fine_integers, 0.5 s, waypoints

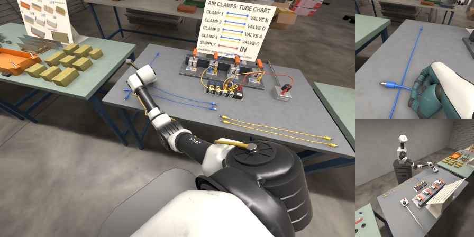R 721 -266 -4, 42 28 -86, 55 -84 0, 0, tips 18 38 106, 19 50 108, 7 45 64, -10 43 56, -22 42 51. Base. Camera 102 -48 504, 43 -38 -82, -59 -80 6
72058,-26606,-368,-27720,-8282,-7481,0,1844,3759,10642,1940,5006,10771,684,4453,6353,-1002,4276,5612,-2187,4154,5094,0,0,0

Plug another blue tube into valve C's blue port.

72074,-26615,-446,-27717,-8283,-7482,1801,1684,2273,10658,1691,6992,10778,611,4331,7208,-997,4083,6250,-2187,4054,5694,-6,0,5
